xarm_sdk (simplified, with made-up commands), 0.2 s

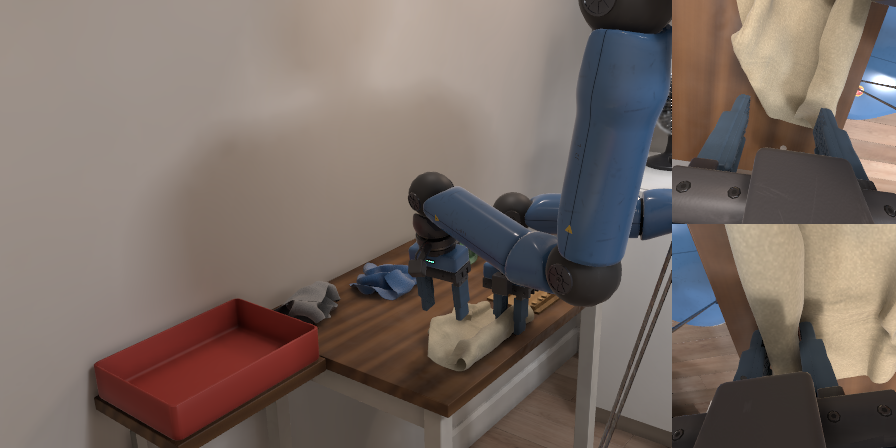R 393 -49 16, 0 0 -100, 100 7 0, 29. L 437 98 95, 2 -18 -98, -100 -7 0, 60. Base. Camera -336 1121 702, 67 -66 -33, -71 -70 -5
right.set_servo_cartesian([392.8, -48.7, 16.1, 179.8, 0.1, 94.0])
right.set_gripper_position(262)
left.set_servo_cartesian([436.6, 97.6, 94.7, -179.8, -10.2, -85.9])
left.set_gripper_position(545)
base.move(0.0, 0.0, 0.0)

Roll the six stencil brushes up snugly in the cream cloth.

right.set_servo_cartesian([386.5, -49.3, 14.8, 179.9, 0.1, 94.5])
right.set_gripper_position(245)
left.set_servo_cartesian([436.7, 97.6, 94.7, -179.9, -10.2, -85.9])
base.move(0.1, 0.0, 0.0)
